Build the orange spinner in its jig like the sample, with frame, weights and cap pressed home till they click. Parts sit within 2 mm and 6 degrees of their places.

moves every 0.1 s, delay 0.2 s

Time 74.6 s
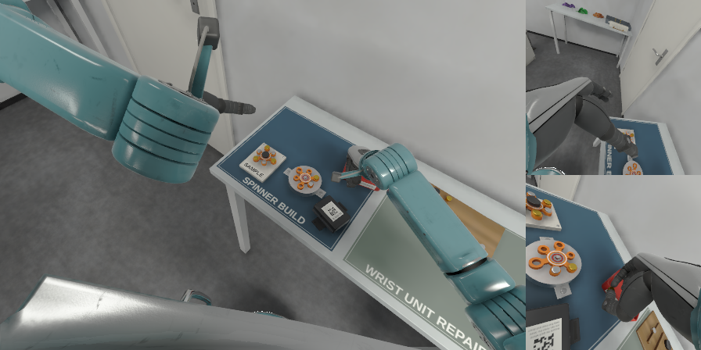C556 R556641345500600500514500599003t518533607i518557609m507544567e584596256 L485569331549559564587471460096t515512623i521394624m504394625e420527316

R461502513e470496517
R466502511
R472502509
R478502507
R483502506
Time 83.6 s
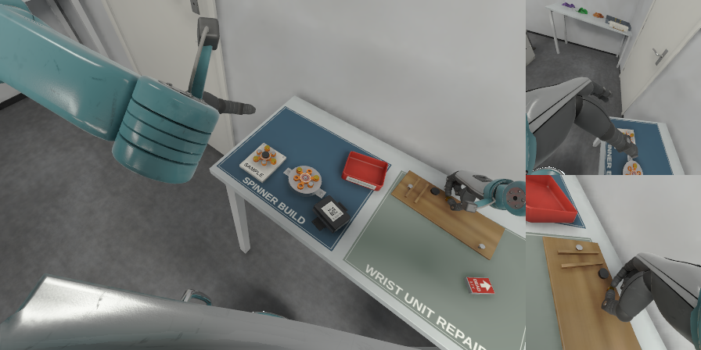C556 R628650331500600500514500599003t518532607i519557609m507544568e616582239 L485569331549559564587471460096t515512623i521394624m504394625e420527316

R500496500
R500488500
R495480501
R484476502
R472480502
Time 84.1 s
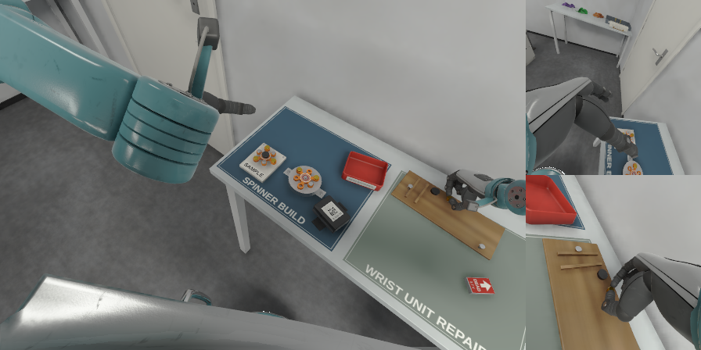C556 R628648331500600500514500599003t518532607i519556608m507544567e617581238 L485569331549559564587471460096t515512623i521394624m504394625e420527316

R462490503
R455498504
R453500505
R453500504
R453500504t500502499
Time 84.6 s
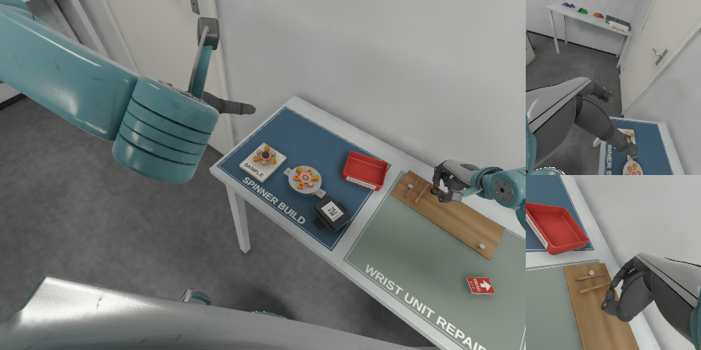C556 R611640333500600500514500599003t518532607i519556608m507544567e614585238 L485569331549559564587471460096t515512623i521394624m504394625e420527316

R453501504
R453500504
R454500504
R454500504
R453500504
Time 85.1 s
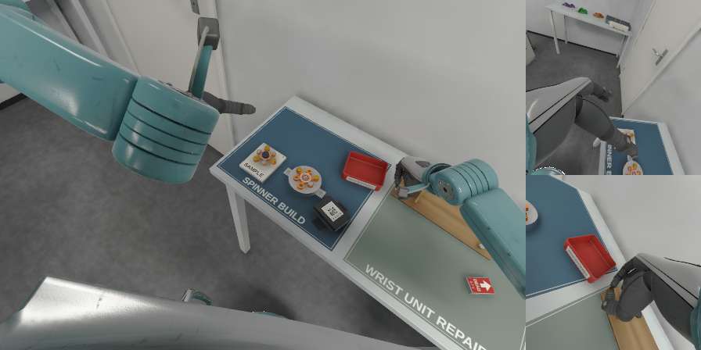C556 R586640335500600500514500599003t518532607i519556609m507544567e603592242 L485569331549559564587471460096t515512623i521394624m504394625e420527316

R453500504e476509513
R453500504
R454500504
R454500504
R454500504
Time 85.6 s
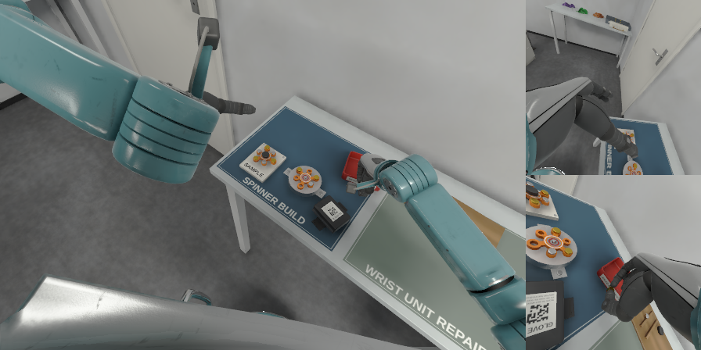C556 R562640338500600500514500599003t518532607i519556609m507544567e590597249 L485569331549559564587471460096t515512623i521394624m504394625e420527316

R456501504
R459502504
R464503503
R470503502
R477503502
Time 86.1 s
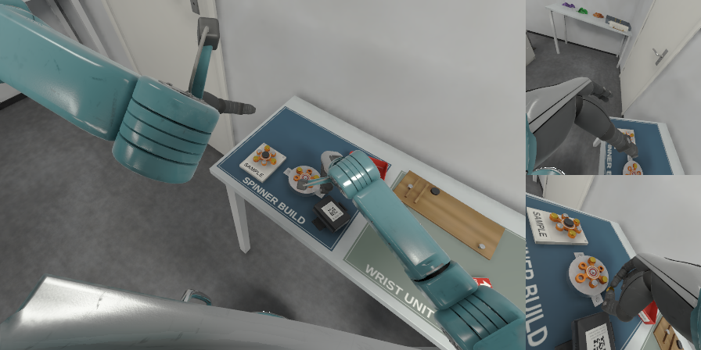C556 R539641340500600500514500599003t518532607i519556609m507544567e575599254 L485569331549559564587471460096t515512623i521394624m504394625e420527316

R482502502
R488501501
hold
hold
hold
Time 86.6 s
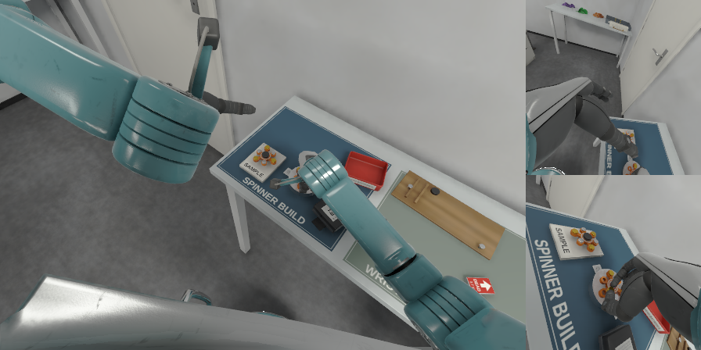C556 R530642341500600500514500599003t518532607i519556609m507544567e568599256 L485569331549559564587471460096t515512623i521394624m504394625e420527316

R500500500
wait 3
R500503500e503499501
R500506500
R501507500
R501507499
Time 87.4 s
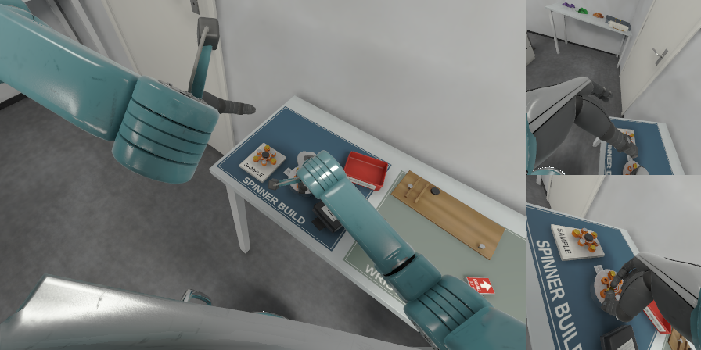C556 R530643341500600500514500599003t518532607i519556609m507544567e569599257 L485569331549559564587471460096t515512623i521394624m504394625e420527316

R500505500
R500504500
hold
hold
hold
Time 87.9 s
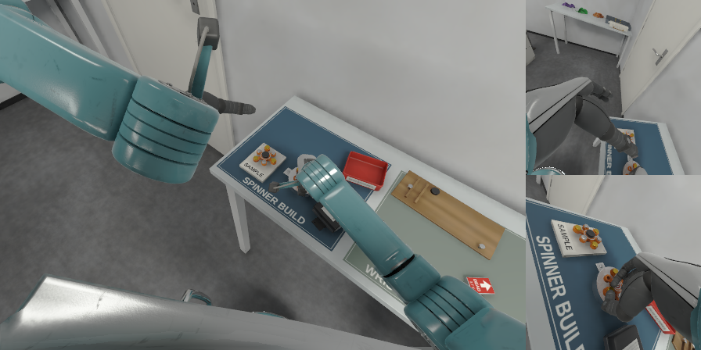C556 R530646341500600500514500599003t518532607i519556609m507544567e569599256 L485569331549559564587471460096t515512623i521394624m504394625e420527316

R500503500t500503498i501496498
R500507499t500507495i501492495
R500508499t501511493i502488493m500501499
R500510499t501513492i503485491m500501498
R501512499t502516490i504482489m500500497
R501514498t502519489i505480487m500500497
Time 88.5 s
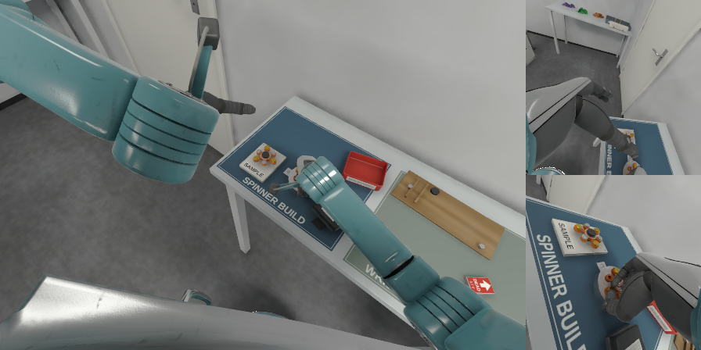C556 R530647341500600501514499599003t518533606i518557608m507544566e569599256 L485569331549559564587471460096t515512623i521394624m504394625e420527316

R501514498t502521487i505478485
R501515498t503523485i506476482m500501499
R501516498t503526483i506474480
hold
hold
R500511499t501514492i503485491
